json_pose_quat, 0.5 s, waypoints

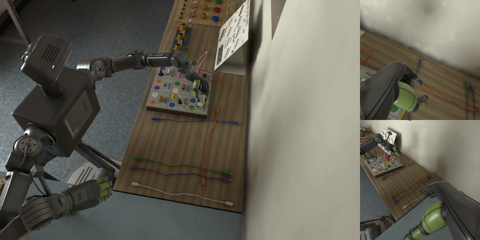R 323 -278 378, -31 38 -87, 77 64 1, 96, tips 15 -12 123, 21 106 124, 4 106 125, -13 107 122, -28 104 102. L 524 362 176, 33 -68 -65, -71 -63 30, 14, tips 15 -26 124, 15 -67 125, 6 -43 74, -10 -40 66, -21 -39 60. Base. Camera 698 -531 1247, -18 56 -81, 94 33 2
{"right": {"position": [0.323, -0.278, 0.378], "rotation": [0.231, -0.410, -0.875, -0.111], "gripper": 0.096, "thumb": [0.015, -0.012, 0.123], "index": [0.021, 0.106, 0.124], "middle": [0.004, 0.106, 0.125], "ring": [-0.013, 0.107, 0.122], "little": [-0.028, 0.104, 0.102]}, "left": {"position": [0.524, 0.362, 0.176], "rotation": [0.288, 0.852, -0.318, 0.300], "gripper": 0.014, "thumb": [0.015, -0.026, 0.124], "index": [0.015, -0.067, 0.125], "middle": [0.006, -0.043, 0.074], "ring": [-0.010, -0.040, 0.066], "little": [-0.021, -0.039, 0.060]}, "base": [0.000, 0.000, 0.000]}

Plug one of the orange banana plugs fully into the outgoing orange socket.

{"right": {"position": [0.323, -0.279, 0.378], "rotation": [0.230, -0.410, -0.875, -0.112]}, "left": {"position": [0.609, 0.178, 0.165], "rotation": [0.308, 0.818, -0.372, 0.313], "middle": [0.006, -0.044, 0.073]}}
